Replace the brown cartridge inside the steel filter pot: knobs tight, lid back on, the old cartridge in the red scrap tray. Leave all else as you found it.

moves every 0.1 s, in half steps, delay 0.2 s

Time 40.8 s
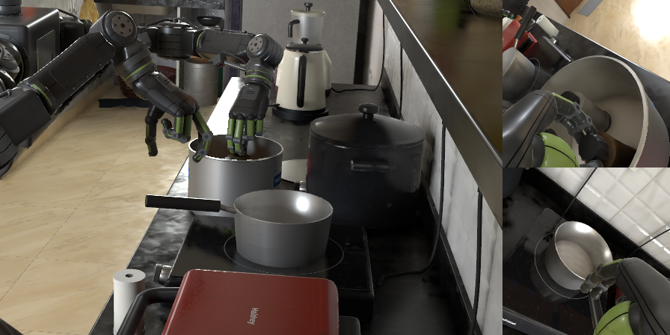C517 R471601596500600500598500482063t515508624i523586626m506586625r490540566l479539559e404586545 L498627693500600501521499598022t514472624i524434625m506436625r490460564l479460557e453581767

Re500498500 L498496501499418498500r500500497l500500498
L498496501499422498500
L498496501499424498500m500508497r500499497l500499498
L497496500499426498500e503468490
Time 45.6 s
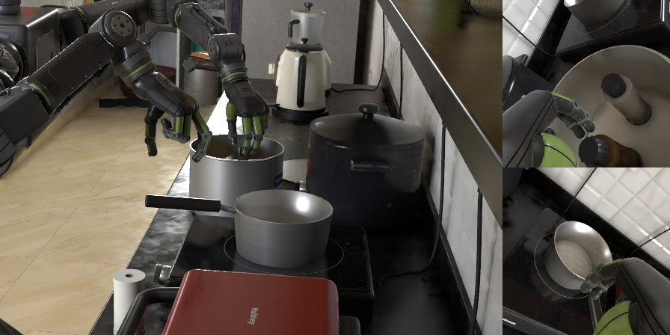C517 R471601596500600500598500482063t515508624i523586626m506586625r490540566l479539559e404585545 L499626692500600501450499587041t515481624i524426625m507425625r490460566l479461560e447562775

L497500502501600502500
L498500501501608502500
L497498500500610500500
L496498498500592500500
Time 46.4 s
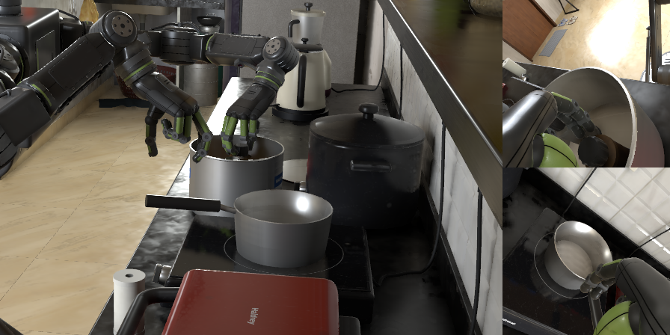C517 R471602596500600500598500482063t515508624i523586626m506586625r490540566l479539559e403585545 L498627692499600499568501573041t515481624i524426625m507425625r490460566l479461560e459582752

hold
hold
hold
L500500503
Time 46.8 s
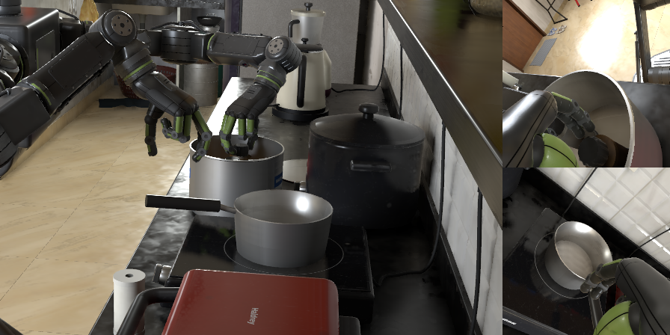C517 R471601596500600500598500482063t515508624i523586626m506586625r490540566l479539559e404585545 L498626693499600500571501570041t515481624i524426625m507425625r490460566l479461560e459581750

hold
hold
hold
Lt500493500i500507500m500507500
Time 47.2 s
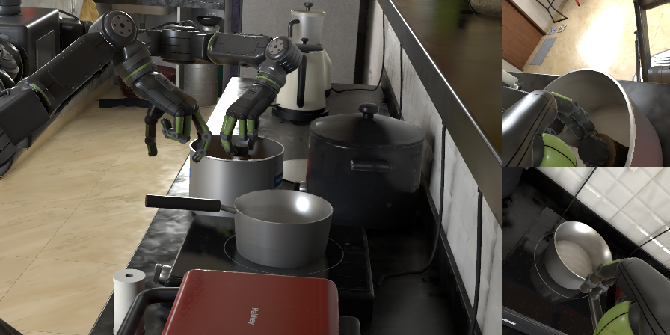C517 R471601596500600500598500482063t515508624i523586626m506586625r490540566l479539559e404585545 L499627693500600500571500570041t515481624i524426625m507425625r490460566l479461560e459581750

L500498503500498497500t500488500i500512500m500512500
L500498503499492498500t500489500i500512500m500512500
L497496502500486500500t500501500i499500500m500502500
L497498502500470500500t501493498i499502499m499500499r500500499l500500499e490496533
L500498503500450500500t502484495i499505497m499504497r500500497l500500497
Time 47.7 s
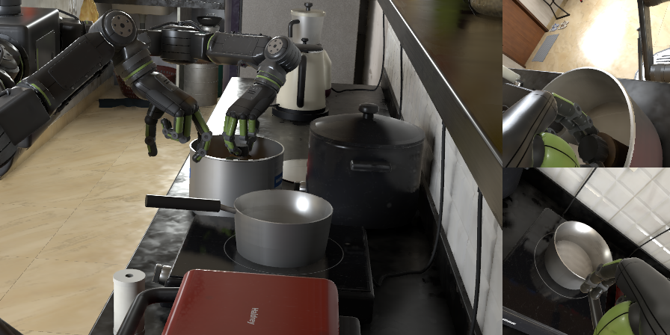C517 R471601596500600500598500482063t515508624i523586626m506586625r490540566l479539559e404585545 L499627693500600500568500573026t515475625i524434626m507434626r490460566l479461560e459581751

L498498504499424498500t503479493i499508497m499507496l501500497
L498498504499404498500t502482494i499509497m500508496r500500497
L498496504497396500500t502481495i498511498m500510497r500500497l501499497e460488580
L498496501497398500500i498512497e463462568
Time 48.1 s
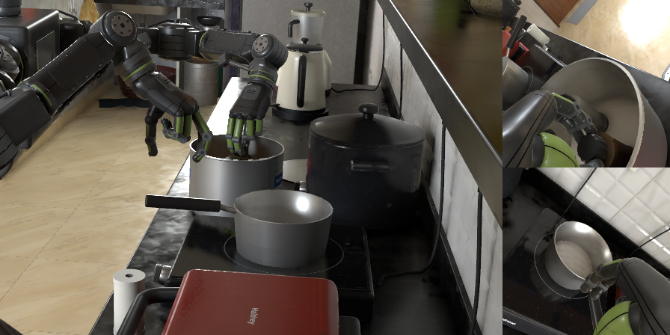C517 R471601596500600500598500482063t515508624i523586626m506586625r490540566l479539559e404586545 L499627693501600501531499595024t515472624i524433625m506433624r491460563l479461557e455581762

L498496501498408497500r500500497l500500498
L500496503499416498500t502481494r499500497l500500498
L500496503497422500500
L500496503497424500500e496458501
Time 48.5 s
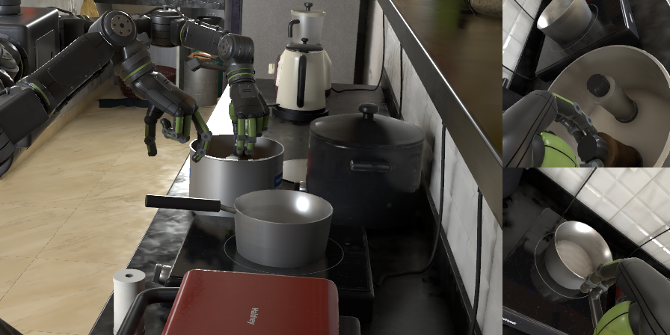C517 R471602596500600500598500482063t515508624i523586626m506586625r490540566l479539559e403585545 L499627693501600501462500592023t515472624i524434625m506434625r491460560l479460554e448575776

L500496503499424498500r500499498l500499499
L500496503500422500500
L500496503500414500500
L500496503499406498500r500498499l500499499e530486447
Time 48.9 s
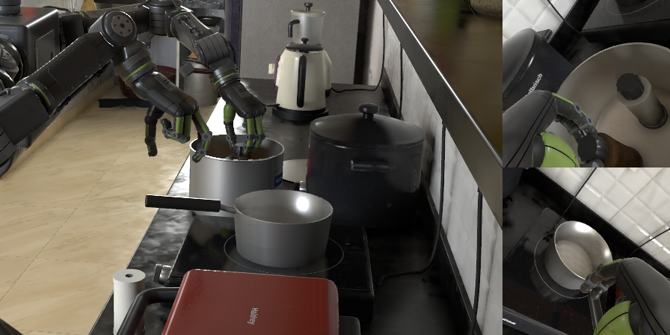C517 R471601596500600500598500482063t515508624i523586626m506586625r490540566l479539559e404585545 L498627693500600500419500558023t515472624i524434625m506434625r490460558l479460552e446568777

L500496503499398498500
L500496503499394498500
L498496501499392498500e539498408
L497496502499394498500
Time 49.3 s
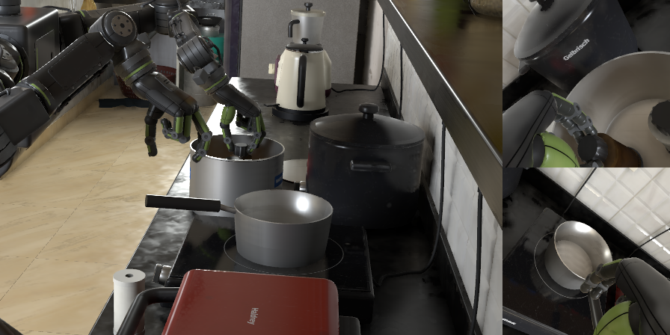C517 R471601596500600500598500482063t515508624i523586626m506586625r490540566l479539559e404585545 L498627693500600500402500482023t515473624i524435625m506434625r490458556l478458551e454566763

L496498501498394501500e525492406
L496498501498392501500e517474402
L496498501500392500500e508464404
L496498501500394500500e502466406
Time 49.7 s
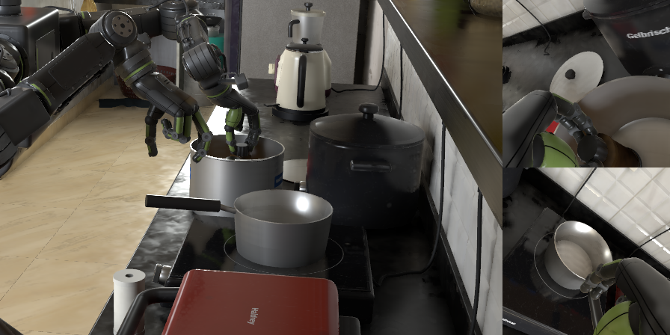C517 R471602596500600500598500482063t515508624i523586626m506586625r490540566l479539559e404585545 L498627693500600499436500423023t514473624i524435625m506434625r490458556l478458551e459566749

L496498501500392500500e497480417
L496498501498398501500e498500431
L496496501498416501500
L496496501500440500500e504536479
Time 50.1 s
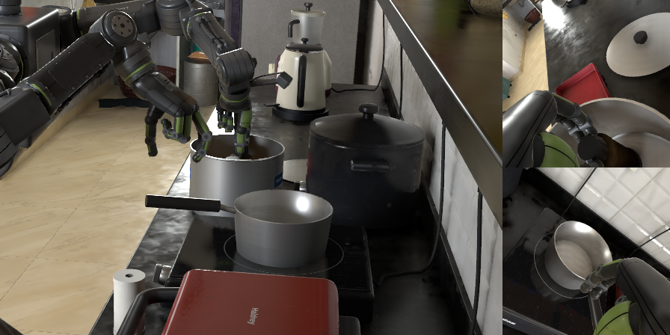C517 R471602596500600500598500482063t515508624i523586626m506586625r490540566l479539559e404585545 L498627693500600500518500402023t515473624i524435625m506434625r490458556l478458551e460559726

L496498501500468500500
hold
L497498502499498498500
hold
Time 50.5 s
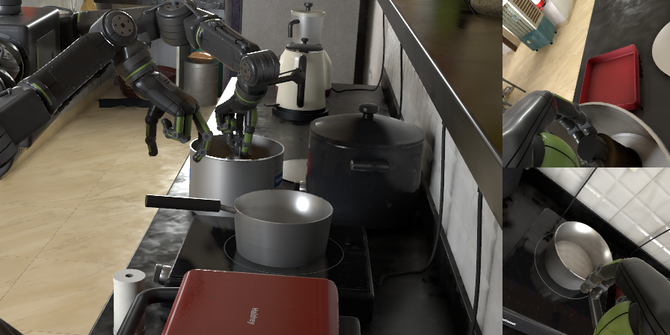C517 R472601596500600500598500482063t515508624i523586626m506586625r490540566l479539559e404585545 L498627693500600501545500411023t515473624i524435625m506434625r490458556l478458551e460564724

hold
L497496502500502500500t502485496i499508498m500507498r500499499
L500496503500504500500t501495499i500503499m500502499r500499500
L500496503500508500500t500501500i500499500m500499500r500501500
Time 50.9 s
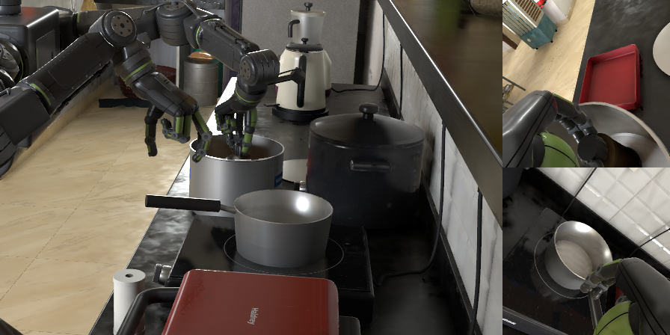C517 R471602596500600500598500482063t515508624i523586626m506586625r490540566l479539559e404585545 L498627693501600500546500411023t515473624i524435625m506434625r490458556l478458551e460564724

L500496503500514500500t500503500i500497500m500497500r500501500
L500494503500534500500t500505500i500495500m500495500e495474504
L498490504500558500500t500507500i499492500m500492500r500501504l500502504e492452509
L498488504500586500500t500505500i499494500m500494500l500501503e489446528
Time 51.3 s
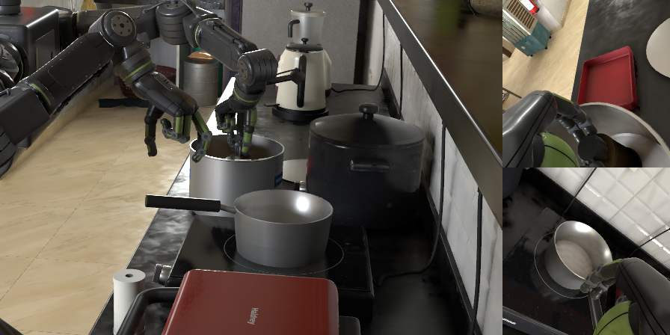C517 R471601596500600500598500482063t515508624i523586626m506586625r490540566l479539559e404585545 L499626693500600500538500407029t515476624i524432625m506432625r490458556l478458551e460563725

L498488504500606500500i500497500r500501507l501501506e487452550
L498490504500616500500l501501504e489466568
L498494504500616500500r500500504l501501504e486474578
L500502503500616500500l500500502
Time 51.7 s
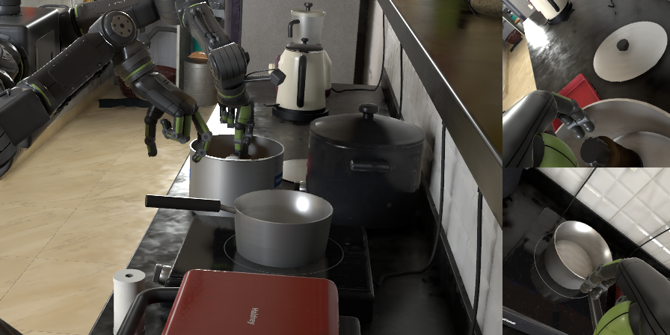C517 R471601596500600500598500482063t515508624i523586626m506586625r490540566l479539559e404585545 L499624693500600500462500408041t515481624i524425625m506426625r491460563l479460557e457551735

L500510503502616499500r500500502
L498510501502616499500l500500501e474498595
L498506501500616500500e469504596
L498502501500610500500
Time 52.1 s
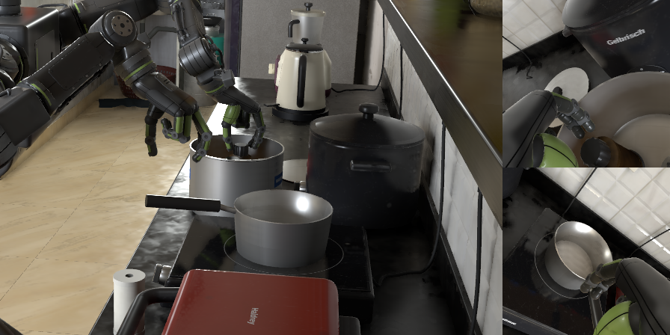C517 R471602596500600500598500482063t515508624i523586626m506586625r490540566l479539559e404585545 L499626693500600501405500469041t515481624i524425625m506425625r491460566l479461559e453549754

L498500504500604500500
L500500503500590500500e474512555
L501498502498574501500
L501496502498564501500
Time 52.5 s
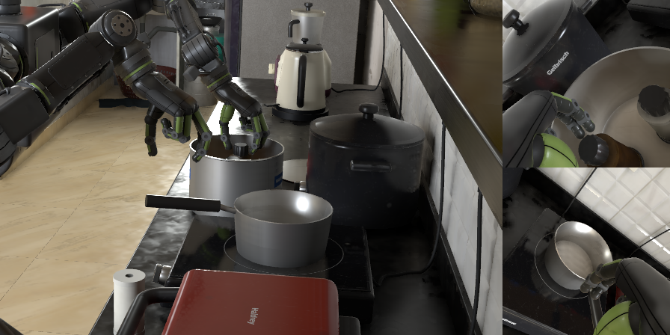C517 R471601596500600500598500482063t515508624i523586626m506586625r490540566l479539559e404585545 L498627693500600501410500543041t515481624i524425625m506425625r491460566l479461560e447552770

L501498502500560500500
L501498502500562500500e503550520
L500498503500564500500e508584521
L498500504500564500500e513594510
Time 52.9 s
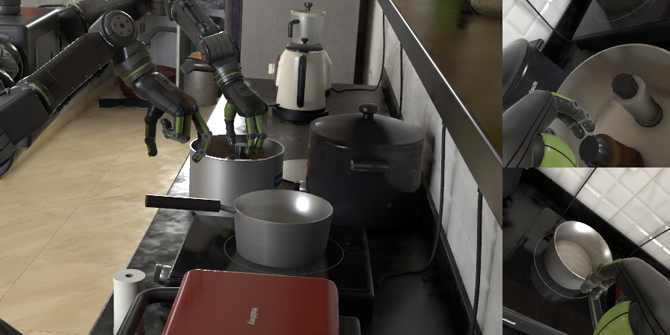C517 R471601596500600500598500482063t515508624i523586626m506586625r490540566l479539559e404585545 L499626693500600501434500576041t515481624i524425625m506425625r491460566l479461560e445554773

L498500504500570500500e516596495
Re501502502 L498498501500586500500e530596467
L498500501501598502500
L497502500503608500500
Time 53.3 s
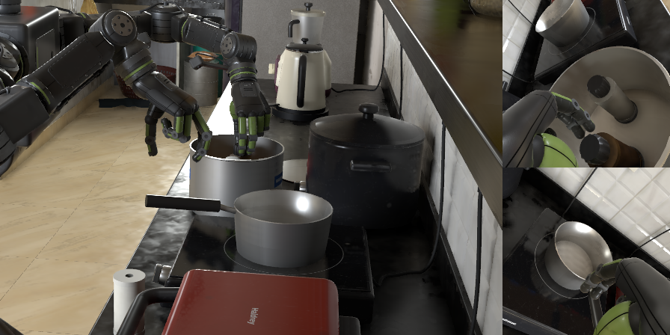C517 R471601596500600500598500482063t515508624i523586626m506586625r490540566l479539559e403585545 L499626693500600500479500598041t515481624i524425625m506425625r491460566l479461560e448572776

L499496498502612499500
L496496498500594500500
L497496500500568500500e525484426
L497496502502536499500
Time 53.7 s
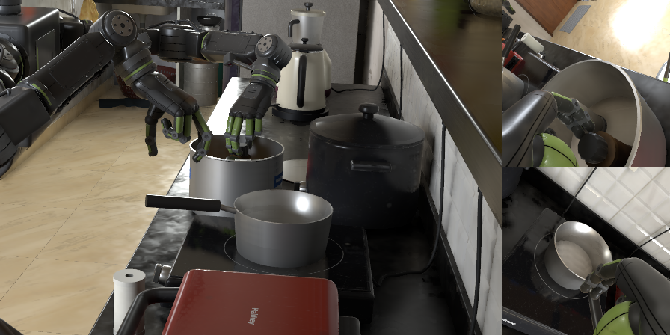C517 R471601596500600500598500482063t515508624i523586626m506586625r490540566l479539559e404585545 L499626693500600500554500584041t515481624i524425625m506425625r491460566l479461560e456582760

hold
L498498504502502499500
hold
hold
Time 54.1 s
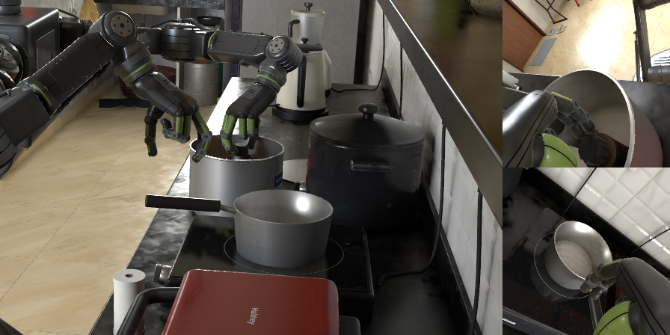C517 R471601596500600500598500482063t515508624i523586626m506586625r490540566l479539559e404585545 L499626693500600500572500570041t515481624i524425625m506425625r491460566l479461560e459580751

L499498498t500494500i500506500m500506500
L499498498500496500500t500488500i500512500m500512500
L498498501500492500500t500489500i500512500m500512500
L498498504500486500500t500490500i500506500m500507500
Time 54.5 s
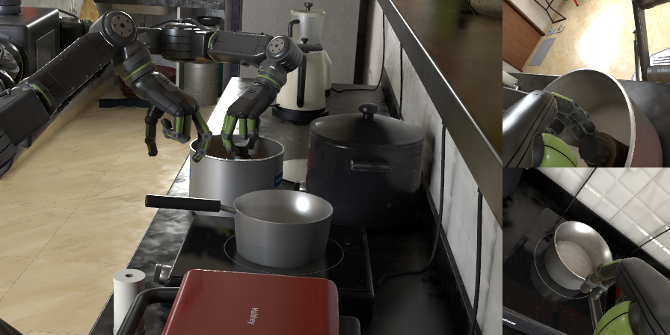C517 R471602596500600500598500482063t515508624i523586626m506586625r490540566l479539559e404585545 L499626693500600500571500570030t515476624i524431626m506431625r491460566l479461560e459580750

L498500504500468500500t500499499i499503499m500500499
L498500504500448500500t502492497i498506498m500504498r500500499l500500499
L498500504499426498500t503484495i498510497m500508497r500500497l500500497e474502572
Re500500500 L500498503499406498500t504478493i498512496m499510496l501500497
